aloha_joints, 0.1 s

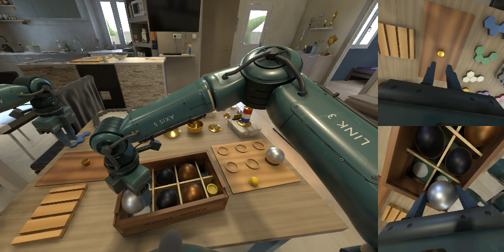R joints 112 -8 -107 94 -68 69 -47, 328 117 117, -1 0 -100, -62 -79 0, 72. L joints 100 52 -99 66 -84 92 -77, 551 408 152, 0 1 -100, 100 -2 0, 26. Torso joints 321. Base. Camera 117 -10 487, 82 -9 -57, -11 -99 0
[1.749, 0.901, -1.730, 1.155, -1.471, 1.603, -1.341, 0.23, 1.951, -0.136, -1.873, 1.648, -1.188, 1.206, -0.823, 0.65, 0.321, 0.000, 0.000, 0.000]

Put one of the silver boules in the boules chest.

[1.750, 0.902, -1.730, 1.157, -1.471, 1.603, -1.339, 0.23, 1.905, -0.154, -1.921, 1.648, -1.237, 1.159, -0.804, 0.56, 0.322, 0.000, 0.000, 0.000]
